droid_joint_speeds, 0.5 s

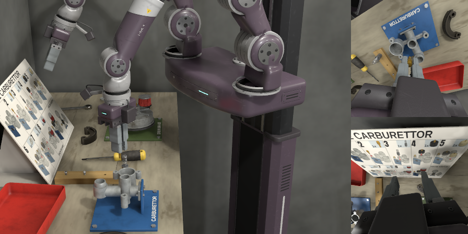R joints 20 11 18 113 1 14 -1, 461 -334 1117, 39 -14 -91, -34 -94 0, 51. L joints -12 24 30 95 1 32 126, 436 106 1007, -1 0 -100, 91 41 -1, 11. Torso joints 809. Base. Camera 935 1192 1583, -48 -79 -39, -85 52 0

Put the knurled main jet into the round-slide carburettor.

[0.00, 0.00, 0.00, 0.00, 0.00, 0.00, -0.01, 0.46, 0.27, 0.22, 0.09, -0.10, -0.01, -0.20, 1.19, 1.00, 0.000, 0.000, 0.000, 0.000]
